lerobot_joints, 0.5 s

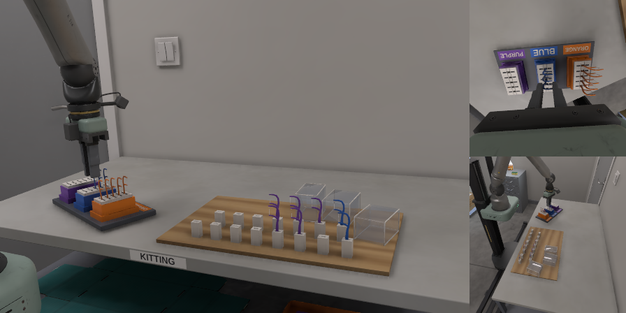R joints 3 20 17 120 -9 42 44, 452 82 97, -1 -1 -100, -41 -91 2, 19. Torso joints 521. Base. Camera -343 -639 359, 88 41 -23, 41 -91 -5
{"j1.pos": 2.8, "j2.pos": 19.6, "j3.pos": 16.6, "j4.pos": 120.4, "j5.pos": -9.3, "j6.pos": 41.7, "j7.pos": 44.2, "grip.pos": 17, "t1.pos": 520.7, "forward.pos": 0.0, "left.pos": 0.0, "turn_left.pos": 0.0}

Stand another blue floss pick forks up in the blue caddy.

{"j1.pos": 2.5, "j2.pos": 20.4, "j3.pos": 16.3, "j4.pos": 120.9, "j5.pos": -9.7, "j6.pos": 40.4, "j7.pos": 44.7, "grip.pos": 16, "t1.pos": 520.7, "forward.pos": 0.0, "left.pos": 0.0, "turn_left.pos": 0.0}
